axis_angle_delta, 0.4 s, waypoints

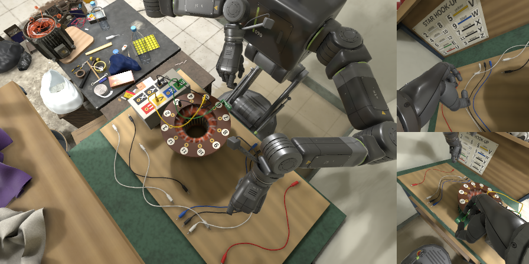R 308 61 228, -12 31 -94, 94 34 0, 14, tips 17 26 106, 17 67 108, 6 43 74, -10 40 66, -22 39 59. L 589 326 201, 4 -9 -100, -94 -35 -1, 15, tips 17 -26 106, 17 -68 107, 7 -44 74, -10 -41 65, -22 -39 59. Base. Camera 687 294 832, -23 -29 -93, -74 67 -2

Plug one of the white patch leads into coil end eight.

right position: -0.5 9.5 -7.6; rotation: 0.89 -0.07 -0.45 0.4; gripper: 1.4; thumb: -0.1 -0.1 0.0; index: 0.0 0.0 0.0; middle: 0.0 0.0 0.0; ring: 0.0 0.1 -0.1; little: 0.1 0.1 0.0
left position: 7.0 9.5 -12.0; rotation: 0.46 0.22 0.86 11.1; gripper: 1.5; thumb: 0.0 0.0 0.0; index: 0.0 0.0 0.0; middle: 0.0 0.0 -0.1; ring: 0.0 0.0 0.0; little: 0.0 0.0 -0.1
base: 0.0 0.0 0.0
